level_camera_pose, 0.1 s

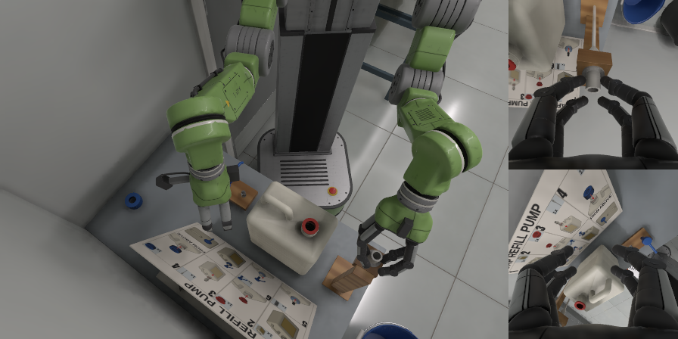R -104 617 205, -5 99 -17, -19 15 97, 56, tips 19 -36 146, 18 36 147, -18 36 146, -18 -36 147. L 217 646 105, -26 82 -52, 90 0 -45, 20, tips 18 17 147, 18 -19 147, -18 -15 147, -18 15 147. Base. Camera 1657, -3 90 43, 100 4 0
R474654301495599483481515597056t500500500i500500500m500500500r500500500 L554662276474582448590500455020t500500500i500500500m500500500r500500500 B500500500

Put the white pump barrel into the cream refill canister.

R474654301496598483481516597056t500501500 L554662276474582448590500455003t500497499i500507498m500504498r500496498
